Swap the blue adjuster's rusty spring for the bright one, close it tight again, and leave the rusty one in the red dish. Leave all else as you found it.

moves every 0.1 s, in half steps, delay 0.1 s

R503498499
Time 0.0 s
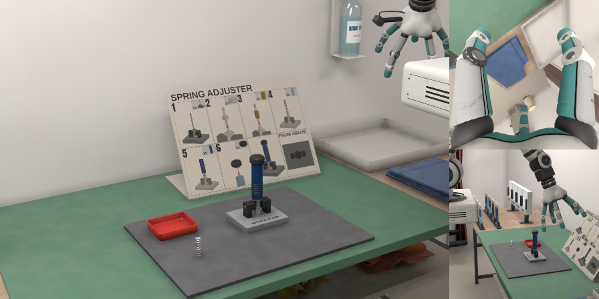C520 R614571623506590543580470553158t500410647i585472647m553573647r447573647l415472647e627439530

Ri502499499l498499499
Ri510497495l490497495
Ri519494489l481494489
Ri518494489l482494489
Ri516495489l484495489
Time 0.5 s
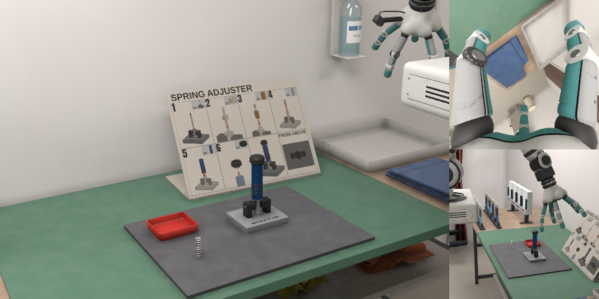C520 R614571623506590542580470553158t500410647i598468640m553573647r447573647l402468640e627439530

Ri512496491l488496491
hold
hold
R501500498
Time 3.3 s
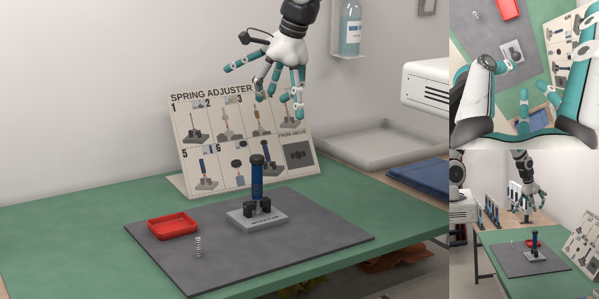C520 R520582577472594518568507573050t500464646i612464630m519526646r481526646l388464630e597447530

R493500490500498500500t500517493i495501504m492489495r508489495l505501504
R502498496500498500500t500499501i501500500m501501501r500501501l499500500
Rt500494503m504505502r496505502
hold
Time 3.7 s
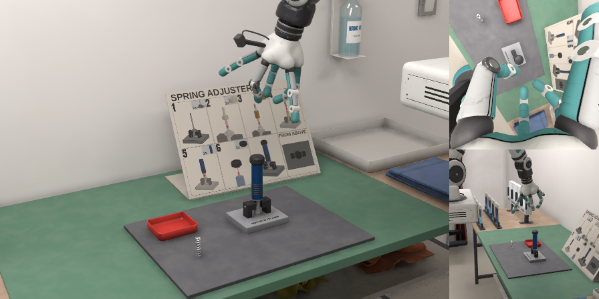C520 R518583575471594517566507574039t500471644i611464631m516522645r484522645l389464631e595448530

Ri501499499
hold
R503496499
R504496500
R504496500
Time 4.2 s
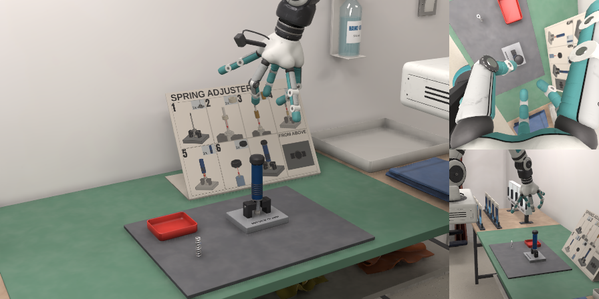C520 R518583575471594517566507575051t500466647i613463629m520527646r480527646l387464629e595448530

hold
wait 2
R503508499e498510499
R503524499e498526499
R503538499e498538499
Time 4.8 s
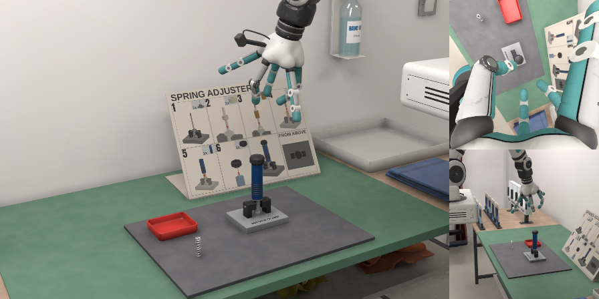C520 R518583576471594517566507575051t500466647i613463629m520527646r480527646l387464629e595448530

R503546499e495544502
R503546497e495544502
R503542497e497542501
R503536499e500540500
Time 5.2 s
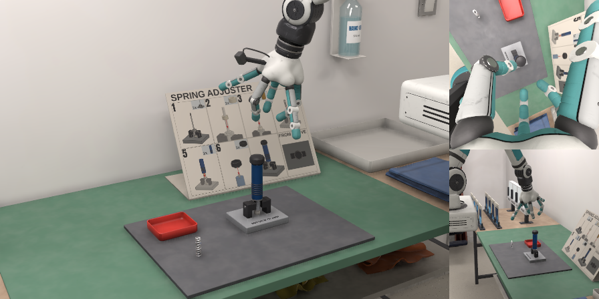C520 R518594575471594517566507574051t500466647i613463629m520527646r480527646l387464629e594457530

R504530500e503538497
R504518500e507530494
R503506499
hold
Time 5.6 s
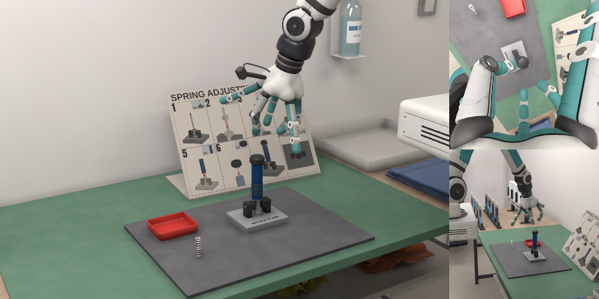C520 R519601575471594517566507575051t500466647i613463629m520527646r480527646l387464629e595465530

hold
hold
hold
R497506503496514498500m500501500r500501500
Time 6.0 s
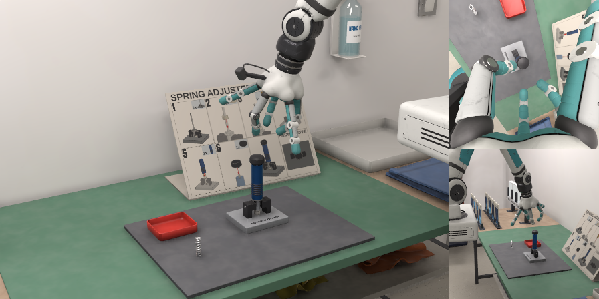C520 R518601575471594517566507575051t500466647i613463629m520527646r480527646l387464629e595466530

R491512505493528497500t500505498i499501501m498497499r502498499l501500501
R489514506491532496500t500502500i500501500m500500501r501500500l500499500
R490512507491532496500t500503499m499498500r501498500l501500500
R494512504491532496500t500508497i497501503m495494498r505494498l503501502
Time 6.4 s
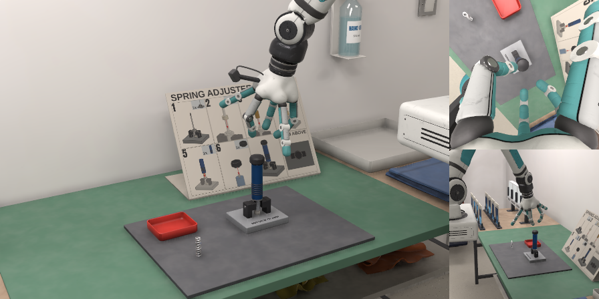C520 R516603576476596517578509562048t500469646i612464630m519526646r481526646l387464629e592468531

R495510502491532496500t500499500i501499499m499500500r499501500l500500499
R495510502491532496500t500497502m501501501r499501501l498499498
R494510504493532497500l498499498
R497512503493532497500l498499498
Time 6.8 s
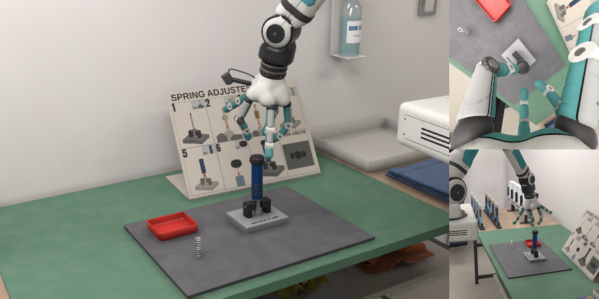C520 R515606577483597515591509540045t500470646i612464630m518525646r482525646l392465633e587471533

R497512501491532496500l496499496
R497512503491532496500l494498494
R499512502491532496500
R499512502491532496500l496499496
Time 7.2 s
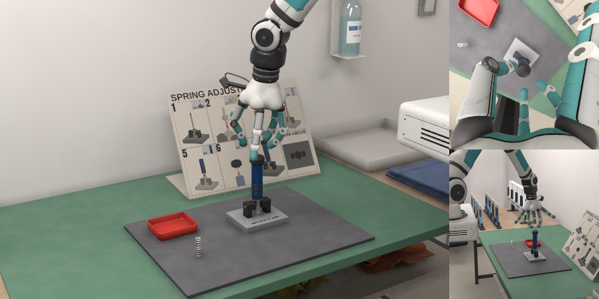C520 R513609578490599512598508516048t500468647i612463630m519526647r481526647l392465633e583475535

R499512502491532496500l496499496
R502514501491530496500
R503516499491530496500
R502516501491532496500
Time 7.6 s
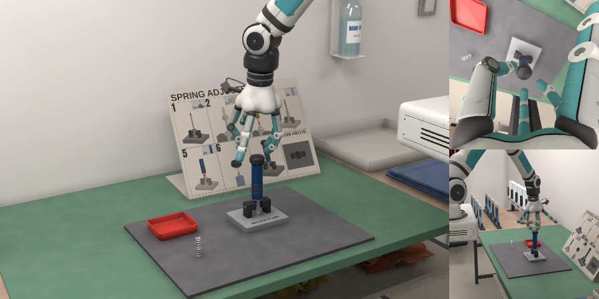C520 R513613578496600506599505491048t500468647i612463630m519526647r481526647l391465633e580479538

R502518501491530496500
R502522501495522498500
R503524499498512499500
R503512499
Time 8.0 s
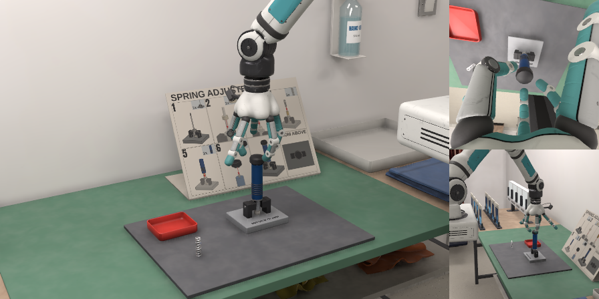C520 R513617579500600501595500470048t500468647i612463630m519526647r481526647l391465633e576483541

R503502497
hold
hold
R503500499t500503500m498498500r501499500
